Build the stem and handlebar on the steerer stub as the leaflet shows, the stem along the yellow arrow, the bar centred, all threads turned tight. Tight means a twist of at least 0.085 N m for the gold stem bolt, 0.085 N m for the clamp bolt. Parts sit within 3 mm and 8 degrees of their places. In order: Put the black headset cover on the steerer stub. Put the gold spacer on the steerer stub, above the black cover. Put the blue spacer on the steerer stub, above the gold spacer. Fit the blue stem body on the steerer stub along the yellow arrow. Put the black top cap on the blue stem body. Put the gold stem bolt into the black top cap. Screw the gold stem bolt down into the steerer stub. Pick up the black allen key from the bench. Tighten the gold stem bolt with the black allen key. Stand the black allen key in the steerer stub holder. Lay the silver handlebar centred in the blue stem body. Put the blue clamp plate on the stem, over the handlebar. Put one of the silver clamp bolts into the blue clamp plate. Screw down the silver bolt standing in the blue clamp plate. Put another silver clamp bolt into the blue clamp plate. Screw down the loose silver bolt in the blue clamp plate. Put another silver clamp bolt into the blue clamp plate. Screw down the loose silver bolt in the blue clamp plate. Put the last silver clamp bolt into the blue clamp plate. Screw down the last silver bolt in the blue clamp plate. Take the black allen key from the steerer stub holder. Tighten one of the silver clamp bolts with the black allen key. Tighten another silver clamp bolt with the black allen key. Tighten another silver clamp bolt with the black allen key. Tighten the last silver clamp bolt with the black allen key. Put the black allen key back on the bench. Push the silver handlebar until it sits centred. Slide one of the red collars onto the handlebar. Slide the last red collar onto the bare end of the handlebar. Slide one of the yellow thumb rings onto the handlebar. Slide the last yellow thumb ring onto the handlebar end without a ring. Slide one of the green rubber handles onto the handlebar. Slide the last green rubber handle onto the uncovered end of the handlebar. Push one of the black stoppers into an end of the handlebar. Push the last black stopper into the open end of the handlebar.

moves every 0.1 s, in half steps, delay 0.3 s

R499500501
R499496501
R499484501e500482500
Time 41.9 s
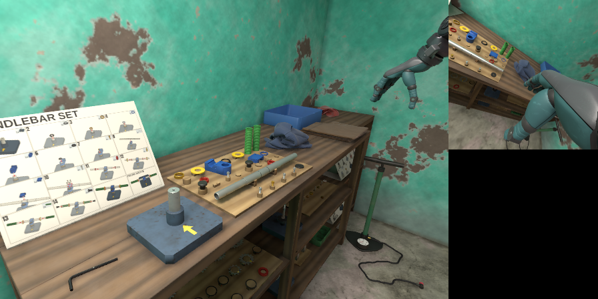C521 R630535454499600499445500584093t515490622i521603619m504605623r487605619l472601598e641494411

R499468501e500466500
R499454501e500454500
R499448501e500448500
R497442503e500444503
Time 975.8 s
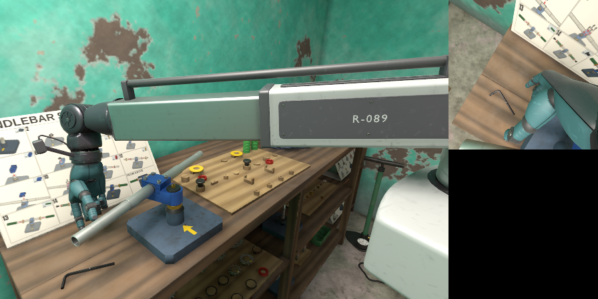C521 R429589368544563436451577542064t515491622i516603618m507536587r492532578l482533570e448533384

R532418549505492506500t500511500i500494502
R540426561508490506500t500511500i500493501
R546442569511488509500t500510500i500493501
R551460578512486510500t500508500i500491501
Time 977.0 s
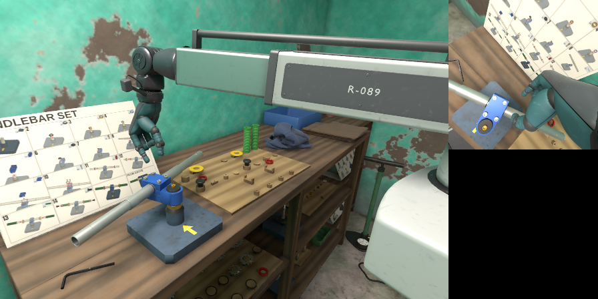C521 R458564412541585468425552541022t515519622i515577623m506536587r492532578l482533570e482508408

R551530570511490506500i500496500
R544542550507494504500t501508498i501492499m500499497r500499497l501499498
R534546528504496502500t500502500i499500500m499500500r500500499l500500501
R524540508m500500501l500500501
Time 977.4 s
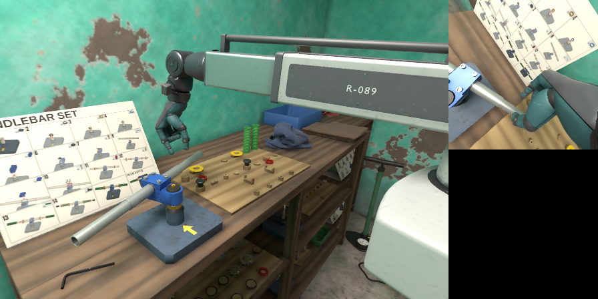C521 R470568430537591481417542537019t515520622i515573623m506536587r492532578l482533570e496511418

R514528500501500501500
Rt500499500i500502500
hold
R501500501t500502500i500495500
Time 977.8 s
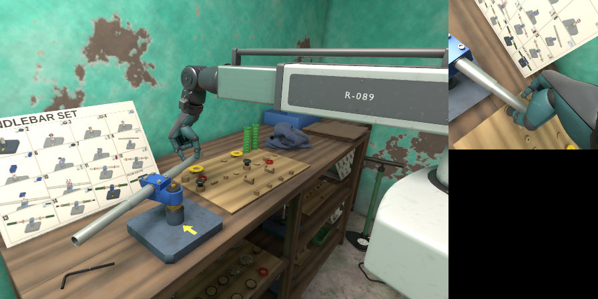C521 R475577433536592484416540536017t515523622i515572623m506536587r492532578l482532570e502519419

Rt500505500i500493500
Rt500505500
Rt500505500i501494499
Rt500504500i501495499
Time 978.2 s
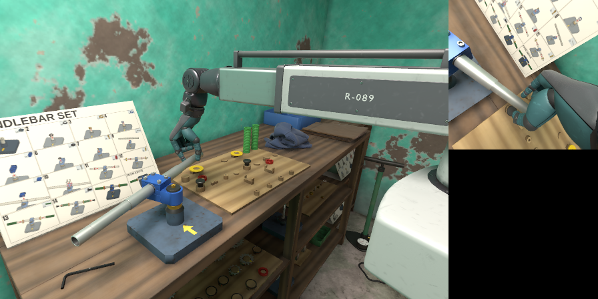C521 R476577433536592484416540537015t515523622i515571623m506536587r492532578l482532570e502519419

Rt500504500
Rt499500500i500504501
Rt500504498i500501500m500500499r500499499l501500499
Rt501509497i501495499m500499496r500499496l501499497
Rt501512496i501490498m500498496l502499496
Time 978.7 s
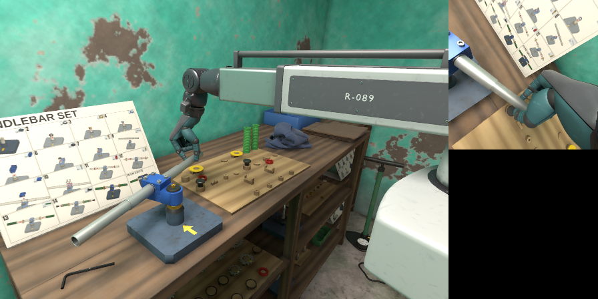C521 R476577433536592484416540537007t515529622i516566623m506536587r492532578l482532570e502519419

Rm500498496r500499496l502499496
Rm500498496r500499496l502500496
Rm500498496r500499496l501499496
Rm500499496r500499496l501499496
Rt501510497i501492498m500499496r500499496l501499496
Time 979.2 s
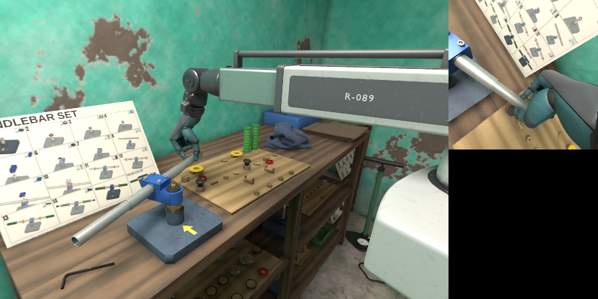C521 R476577433536592484416540537003t515531621i516563622m507534582r492530574l483531565e502519419

Rm500499496r500499496l501500497
Rm500499496r500499496
Rm500499496r500499496l500501498
Rm500499496r500500496
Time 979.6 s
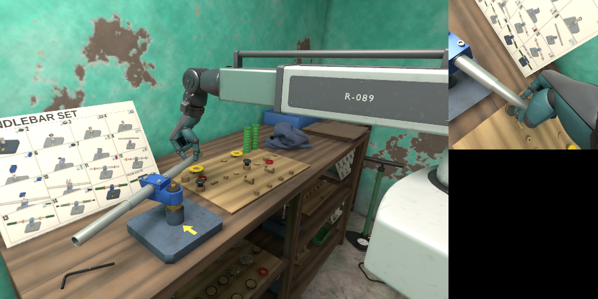C521 R476577433536592484416540537002t515531621i516563622m507533577r492529569l484530560e502519419

hold
R500502503m500500497r500500497l500500499
hold
hold
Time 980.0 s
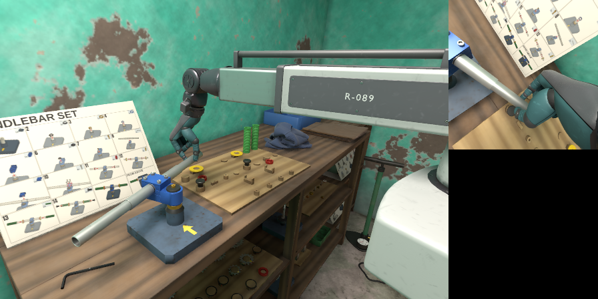C521 R476577433536592484416540537001t515531621i516563622m507532572r492529565l483531557e502519419

R511500500500506500500m500501498r499500498
R523500501500514500500
R528500498500516500500
R530500497500516500500
R530500497499518499500
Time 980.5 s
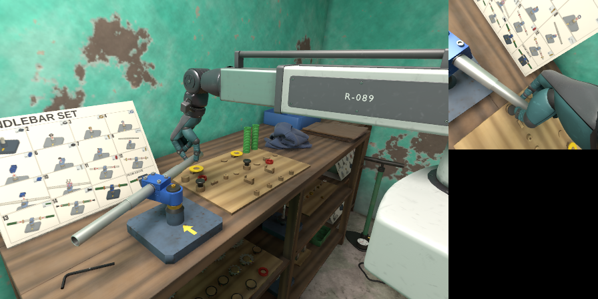C521 R477577433535592482418539541001t515532621i516565622m507533570r492528564l483530557e504519418

R530502497499518499500
R528502495500516500500t501506498
R530500494500516500500
R530500494499518499500i502487497
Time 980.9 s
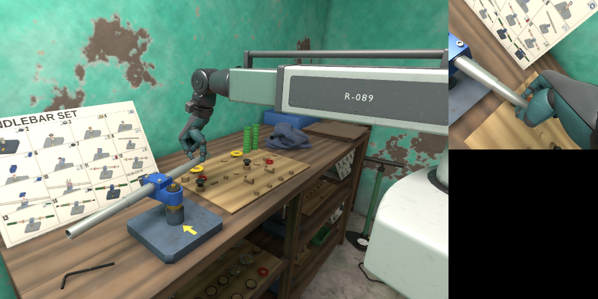C521 R482577432533592478423540550001t515534621i515566622m507533570r492528564l483530556e508519416

R527500494500516497500i501489498
R519502496501510499500
Ri501488498
Rt500506499
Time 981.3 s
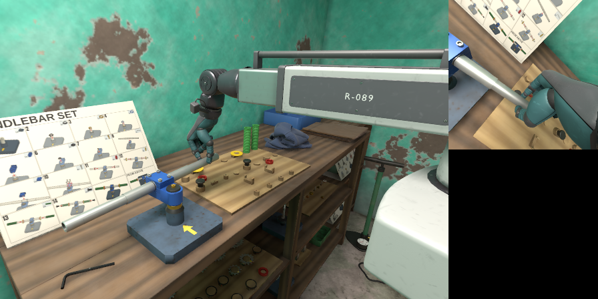C521 R488577430530592474431540560001t516534621i516566623m507533570r492528564l483530556e515519413

hold
Rt500506498i502489498
R507500499499502499500
R511500498499506499500
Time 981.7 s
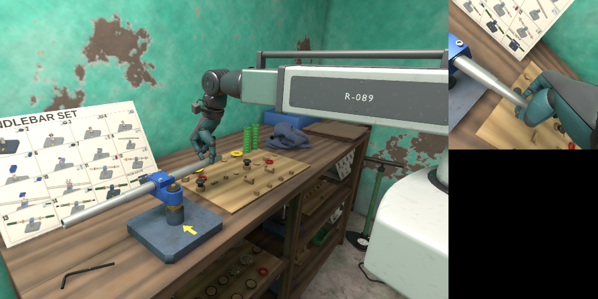C521 R489577429529592474432539561001t515533621i515565623m507533570r492528564l483530556e515519412

R511502498
hold
hold
hold
R506500500500500500500
